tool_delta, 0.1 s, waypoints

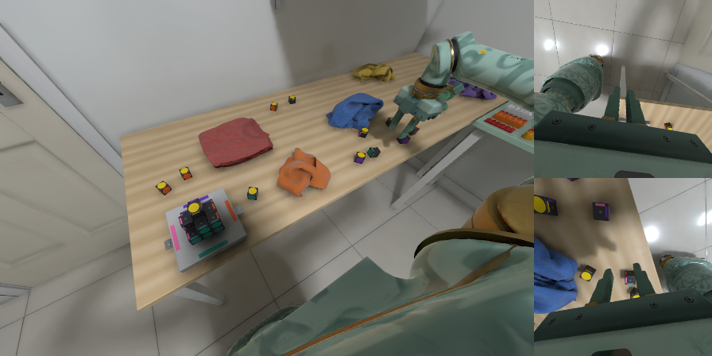R 426 362 478, -1 100 0, 33 0 -94, 36. L -387 268 -26, 0 100 -1, -43 1 90, 12. Base. Head -30 52. Camera 450, 0 79 61, 100 0 0

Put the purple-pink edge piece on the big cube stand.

R593482520500501534500 L500500500500499500500 B500500500 E504500
